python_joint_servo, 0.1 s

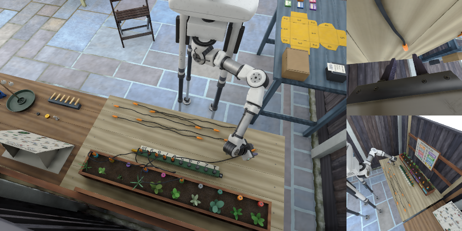R joints -64 103 127 88 -75 -94 35, 629 414 49, -41 65 -64, -85 -53 0, 43. Torso joints 651. Base. Camera 1146 114 1151, -48 -16 -86, -29 96 -2
arm.servo_j([-1.119, 1.799, 2.218, 1.533, -1.316, -1.648, 0.607])
arm.gripper.move(0.043)
torso.move(0.651)
base.move(0.000, 0.000, 0.000)

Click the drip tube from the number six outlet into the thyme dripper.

arm.servo_j([-1.128, 1.773, 2.229, 1.540, -1.301, -1.643, 0.577])
arm.gripper.move(0.022)
